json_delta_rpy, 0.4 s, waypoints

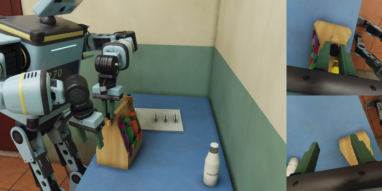R 462 -308 252, 2 25 -97, -100 10 0, 60. L 416 -118 263, 0 -1 -100, -99 -13 0, 16. Base. Camera 902 -921 697, -36 86 -35, 92 39 1

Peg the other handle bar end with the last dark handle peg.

{"right": {"position": {"x": 0.3, "y": -0.1, "z": 0.3}}, "left": {"position": {"x": -0.4, "y": -0.3, "z": -18.7}, "rotation": {"roll": 0.0, "pitch": 0.1, "yaw": -0.1}, "grip": 0.00}, "base": {"forward": 0.0, "left": -0.1, "turn_left": 0.0}}
